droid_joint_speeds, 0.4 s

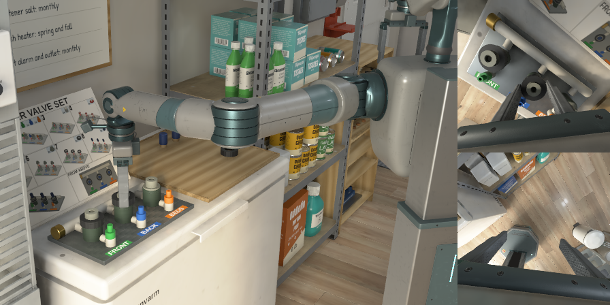R joints 112 35 -81 110 -65 103 -101, 504 -140 1162, 0 0 -100, 0 -100 0, 128. L joints 83 128 -89 91 94 -85 51, 87 827 932, 0 0 -100, 100 -3 0, 59. Torso joints 673. Base. Camera -1382 915 1691, 89 -22 -40, -23 -97 4

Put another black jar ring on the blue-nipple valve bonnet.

[0.00, -0.01, 0.00, 0.00, 0.00, 0.00, 0.00, 0.00, 0.01, -0.01, -0.02, -0.01, 0.00, 0.01, -0.22, 0.57, 0.000, 0.000, 0.000, 0.000]
